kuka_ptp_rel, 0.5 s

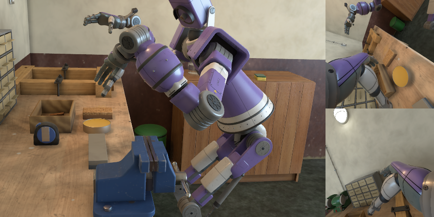R joints 54 57 18 123 -94 53 -125, 500 -241 312, 37 86 -35, 89 -22 41, 96, tips 15 -12 123, 21 106 124, 4 106 125, -13 107 122. L joints 66 60 2 112 98 -91 -66, 480 296 151, 52 1 -86, -1 100 0, 96, tips 15 19 119, 21 -113 120, 4 -114 121, -13 -114 118. Torso joints 358. Camera 483 1456 438, -16 -94 -29, -99 16 5

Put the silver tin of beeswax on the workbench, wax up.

L: PTP_REL {A1 -2.47, A2 1.27, A3 5.22, A4 1.37, A5 1.29, A6 0.66, A7 -1.67}
L: GRIP(95.4)
